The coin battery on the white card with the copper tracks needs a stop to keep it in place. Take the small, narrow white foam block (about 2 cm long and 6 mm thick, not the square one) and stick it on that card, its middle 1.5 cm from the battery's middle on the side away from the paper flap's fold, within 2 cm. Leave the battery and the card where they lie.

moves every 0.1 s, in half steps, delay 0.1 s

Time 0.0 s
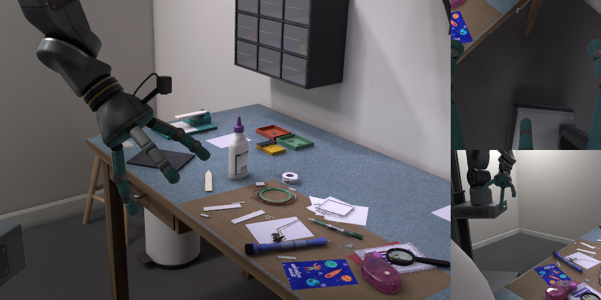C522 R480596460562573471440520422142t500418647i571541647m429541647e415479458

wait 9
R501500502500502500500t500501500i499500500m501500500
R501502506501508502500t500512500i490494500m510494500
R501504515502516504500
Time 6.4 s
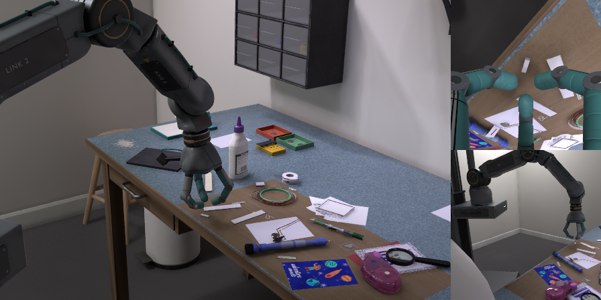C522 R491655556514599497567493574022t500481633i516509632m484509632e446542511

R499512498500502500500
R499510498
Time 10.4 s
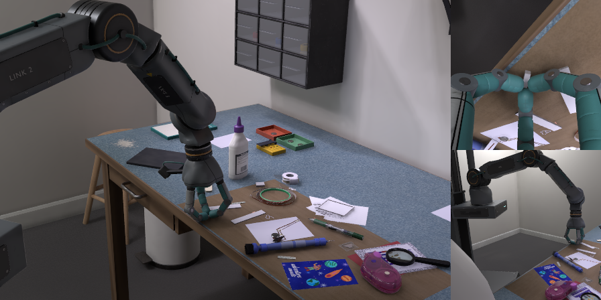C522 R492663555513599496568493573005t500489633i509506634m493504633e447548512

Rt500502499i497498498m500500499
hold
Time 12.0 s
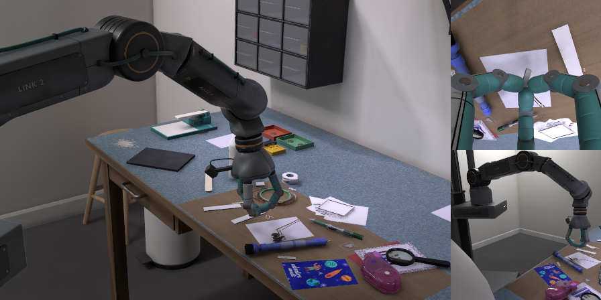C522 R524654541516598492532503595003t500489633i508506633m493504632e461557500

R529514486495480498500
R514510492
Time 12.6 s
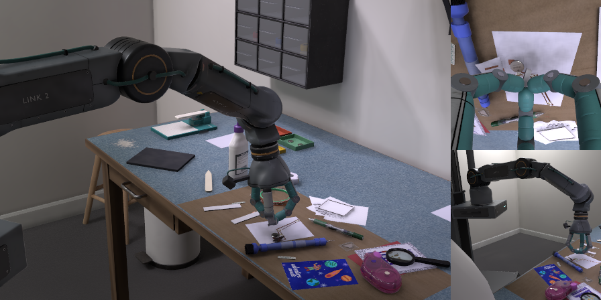C522 R530657539517598491522505597003t500489633i508506633m493504632e463563499

hold
hold
R498496501
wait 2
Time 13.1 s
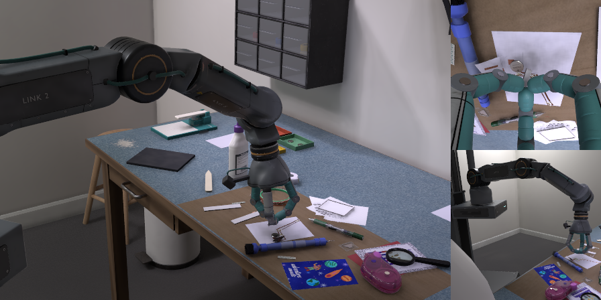C522 R529657539517598491522505597003t500489633i508506633m493504632e463563499

hold
R500502500500492504500
R500506500499482507500
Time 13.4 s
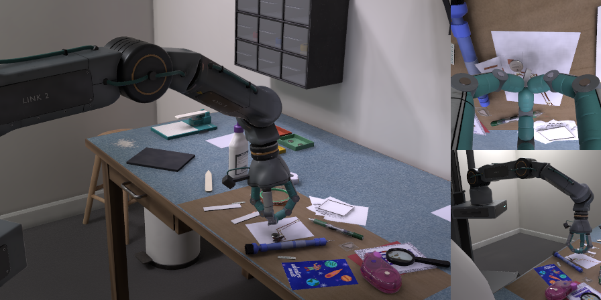C522 R529656539518598491522505597003t500489633i508506633m493504632e463563499

R502510499501474511500
R502512499501470511500
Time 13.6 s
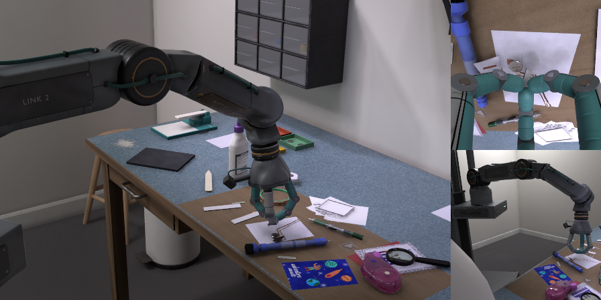C522 R529657539516598491517506598003t500489633i508506633m493504632e463564499

R502514499502468512500
R502514499500468512500
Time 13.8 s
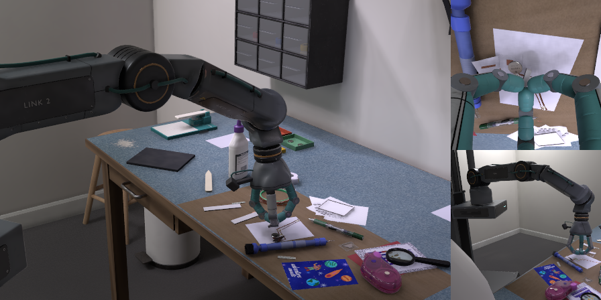C522 R530658539513599493508506599003t500489633i508506633m493504632e464567498

R502510499500476509500
R500508500500486504500
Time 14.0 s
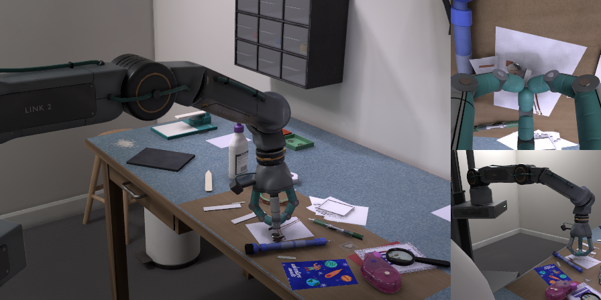C522 R530660539510599494498506600003t500489633i508506633m493504632e465571497

R499506498
R500504500
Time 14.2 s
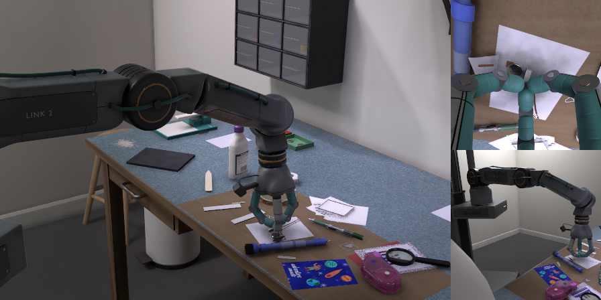C522 R530661539508600495492506600003t500489633i508506633m493504632e465574497

hold
Ri499498499
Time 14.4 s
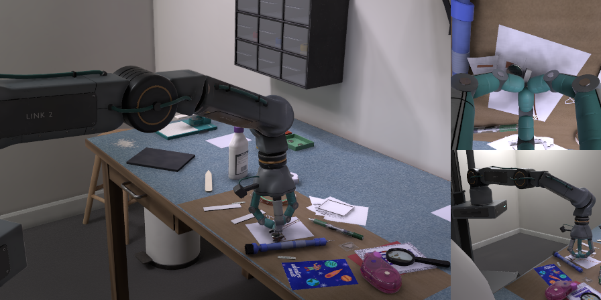C522 R530661539508600495491506599003t500489633i508506633m493504632e465575497

Rt500501500i500499500
Rt500499500i501501500m499501500
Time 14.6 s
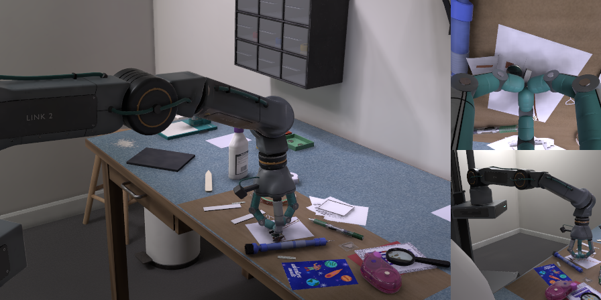C522 R530662539508600495492506599003t500489633i508506633m493504632e465576497

Rt500496500i503502500m497502500
Rt500494500i505503500m495503500
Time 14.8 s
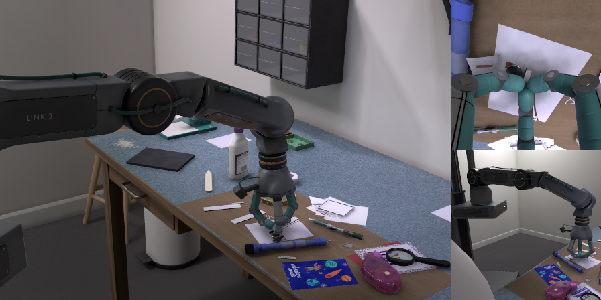C522 R530662539508600495492506599004t500489633i508506634m493504632e465576497

Rt500496500i505502500m494503501
hold
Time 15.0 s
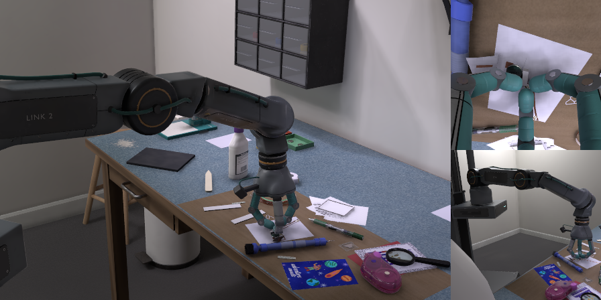C522 R530662539508600495492506599012t500484633i512508633m490506632e465576497

Ri501500499
R497496499t500500499i500499499
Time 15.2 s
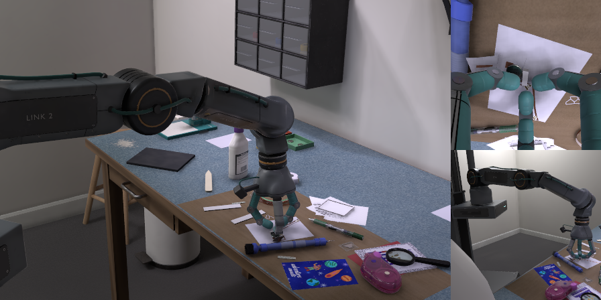C522 R530662539508600495492506599016t500484633i514509633m487507632e465576497

R495490503502500504500
R492486507506500506500
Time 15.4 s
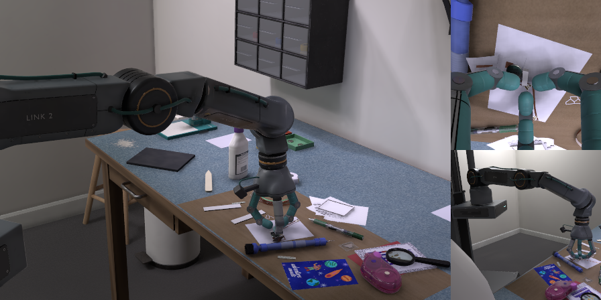C522 R530662539508600495492506599016t500484633i513509633m487508633e465576497

R490492510511500508500
R488500511511498508500
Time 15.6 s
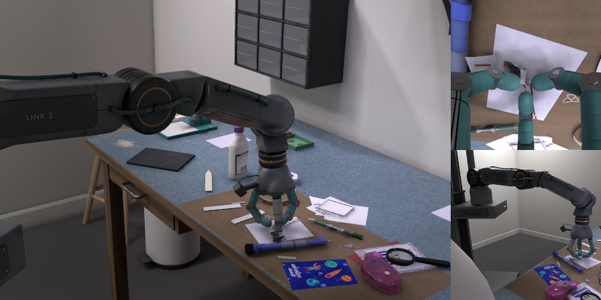C522 R529661540507600496492504600016t500484632i514508633m487508633e465576497

R491502509510500506500
hold
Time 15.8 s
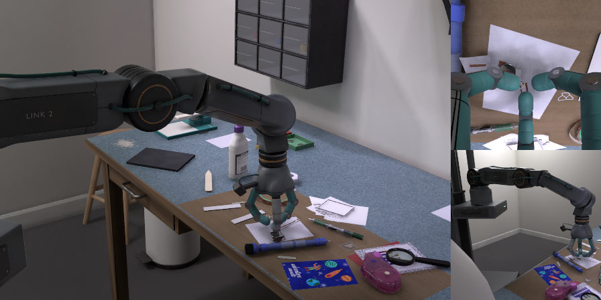C522 R528661542504600501491500600016t500484632i514508633m487508633e466574496

R498498501
hold
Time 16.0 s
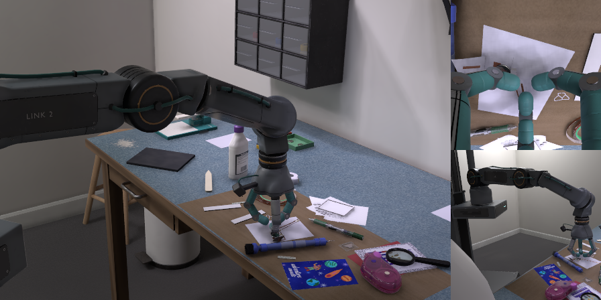C522 R528661542503600502491498600016t500484632i514508633m487508633e466574496

hold
hold
R499498498
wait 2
R499498498
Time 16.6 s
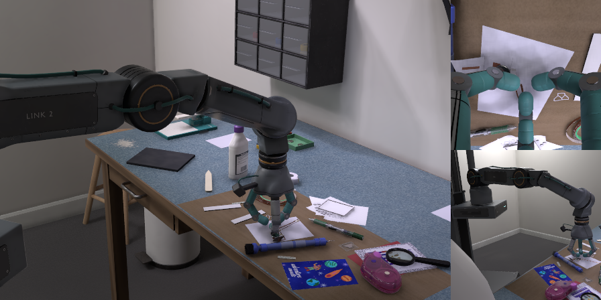C522 R528661542503600502491498600016t500484632i514508633m487508633e466574496

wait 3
R502500499
R504502498
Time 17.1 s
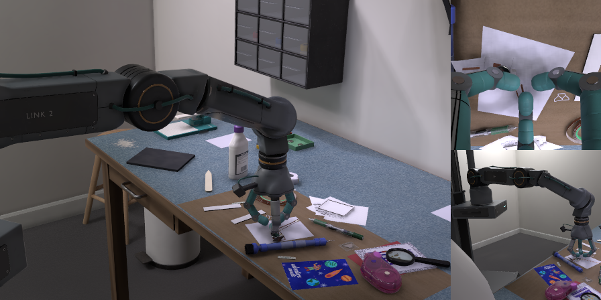C522 R528661542503600502491498600016t500484632i514508633m487508633e466574496

R504504498
R502506499
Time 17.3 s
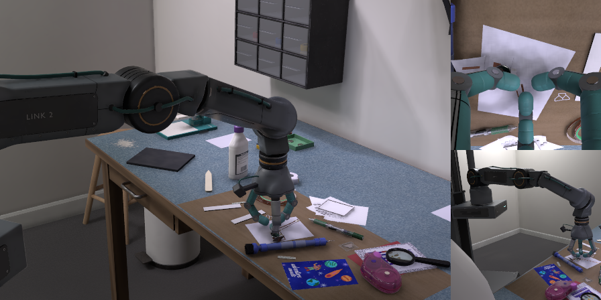C522 R528661542503600502491498600016t500484632i514508633m487508633e466575495

R502506499
R500506500
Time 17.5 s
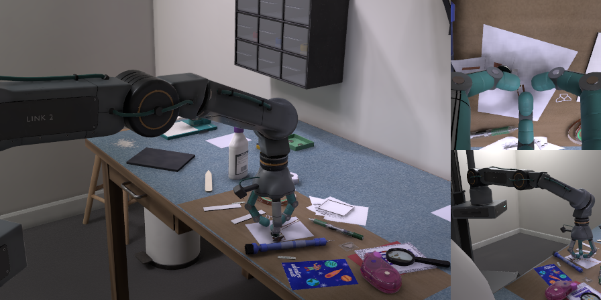C522 R528662542503600502491498600016t500484632i514508633m487508633e466577495

R499506498
R497506499t500500501
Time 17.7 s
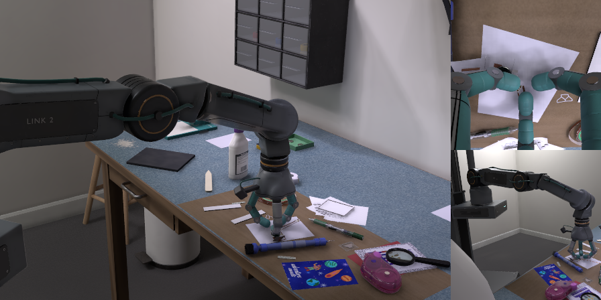C522 R529663542503600502491498600015t500484631i514508633m487508633e466579495

R497508499
R500498500t500499502
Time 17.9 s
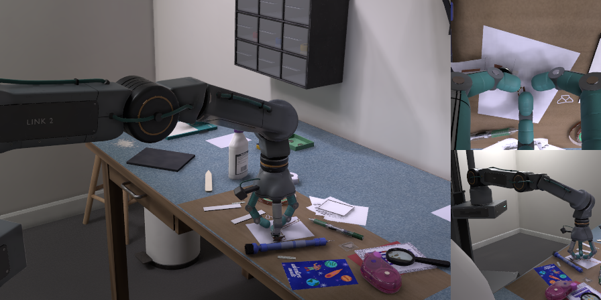C522 R529663542503600502491498600015t500485631i514508633m487508633e466579495

Rt500498503
hold
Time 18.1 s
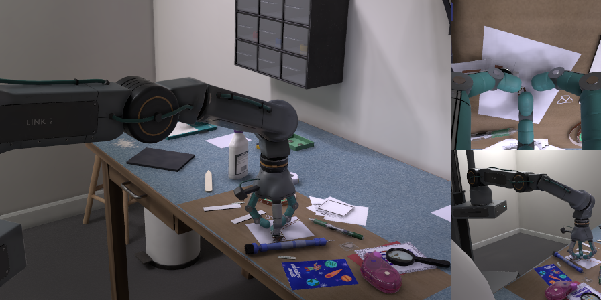C522 R529663542503600502491498600015t500485631i514508633m487508633e466579495

R497500499t500498503
hold
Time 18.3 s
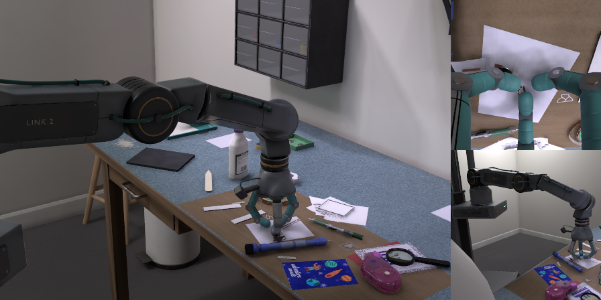C522 R529662542503600502492498600015t500485632i514508633m487508633e466579495

hold
R497488499
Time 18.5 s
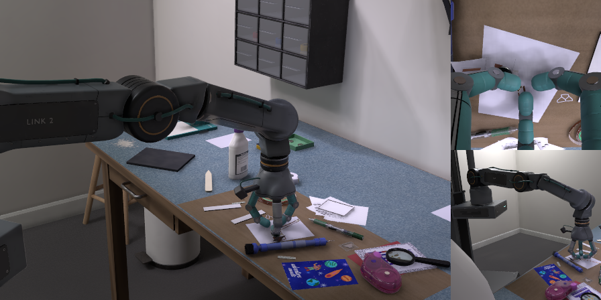C522 R529662542503600502491498600015t500485633i514508633m487508633e466579495

R496474497
R491452491501500497500
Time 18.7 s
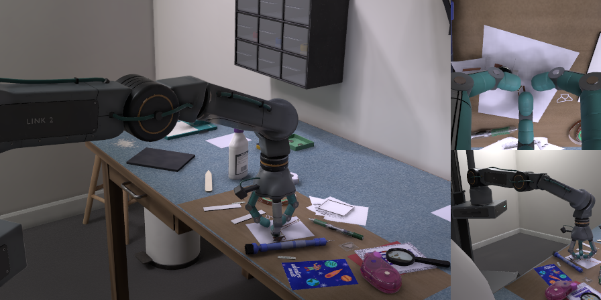C522 R528662542503600502491498600016t500484634i514508633m487508633e466576495

R483434486503500494500t500495499i505503500m495503500
R473428480508498486500t500484499i515508501m485509501
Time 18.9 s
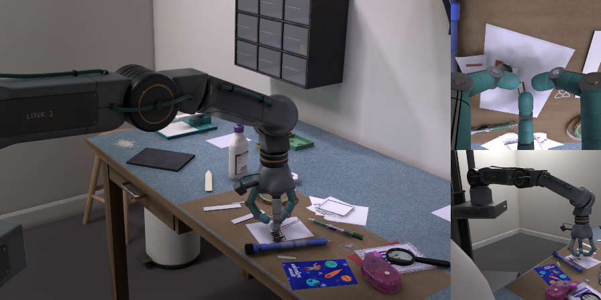C522 R528658541504600502491498600016t500483634i514508633m486508633e466564495

R465432474515500481500t500481506i521512512m479512512
R457438467521500475500t500469513i527516513m473516513
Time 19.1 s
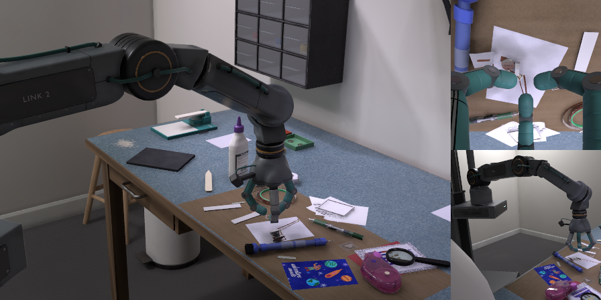C522 R527653540507600504491496600028t500477634i518511633m482511633e465556495

R448442460523500471500t500466511i532519510m468518510
R444448456522500470500t500463506i536520504m464521504
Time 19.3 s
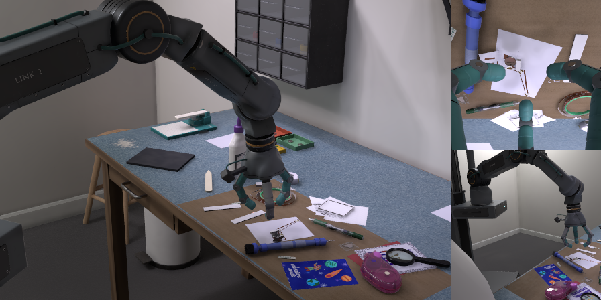C522 R523647538514598510491491599063t500461641i534520643m466520643e462541493

R442454456522500470500t500471501i524513501m476514501
R449464462521500472500t500481499i515508499m485509499
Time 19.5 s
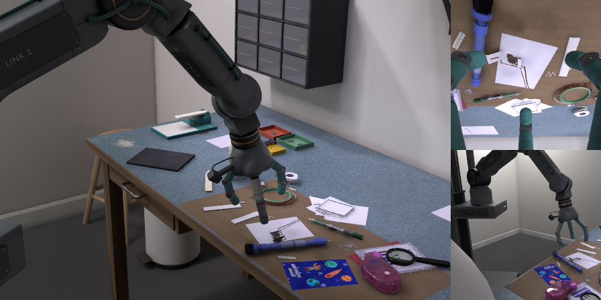C522 R519642535524596517489485598113t500437648i556533648m444532648e458528490

R461474471519500476500
R476484481512500484500
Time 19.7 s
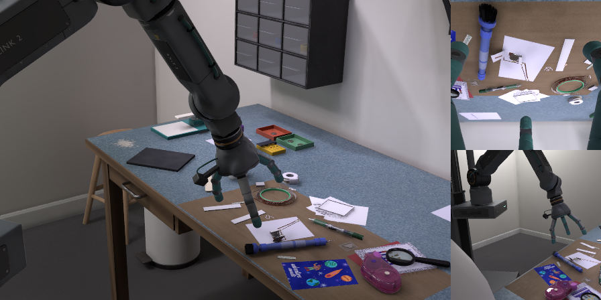C522 R514638531532592524488479597142t500420647i568539647m432539647e454519487

Ri501501500
hold
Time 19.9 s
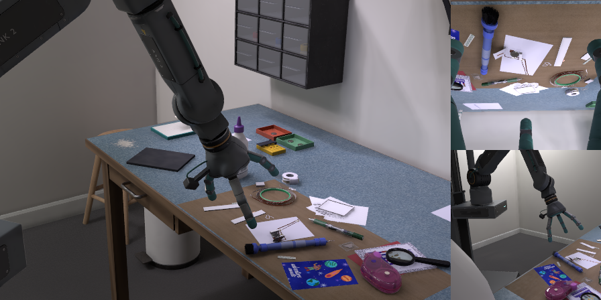C522 R512637530538588528486475596142t500418647i571541647m429541647e453516486

R499498498
hold
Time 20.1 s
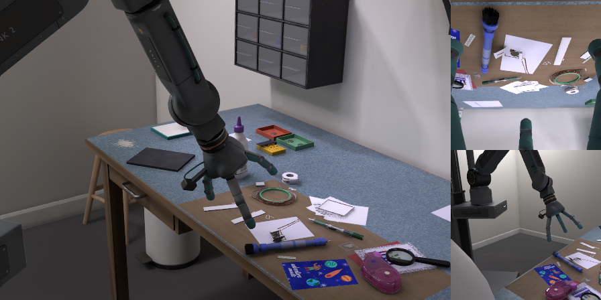C522 R511636529539588529486475596142t500417647i571541647m429541647e452515485

hold
hold
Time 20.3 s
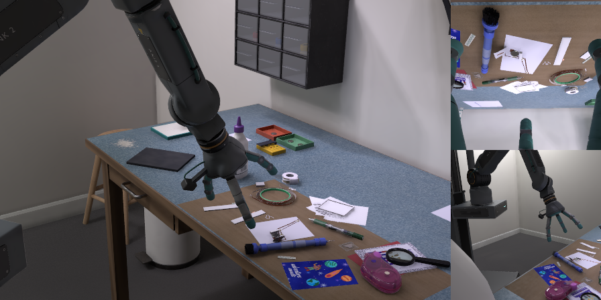C522 R511636529538588529486475596142t500417647i571541647m429541647e452515485

hold
hold
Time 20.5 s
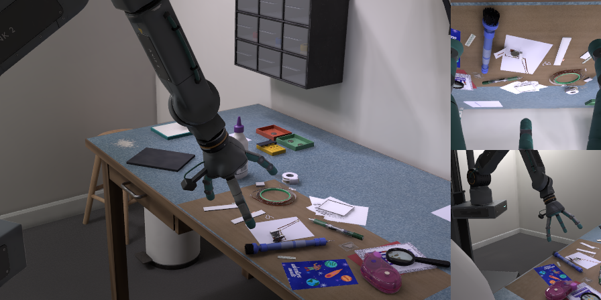C522 R511636529538588529486475596142t500417647i571541647m429541647e452515485

hold
hold
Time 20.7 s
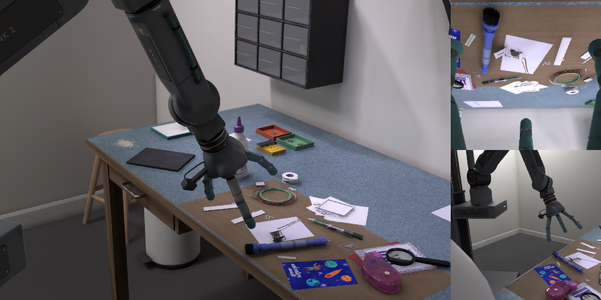C522 R511636529538588528486475596142t500417647i571541647m429541647e452515485

done
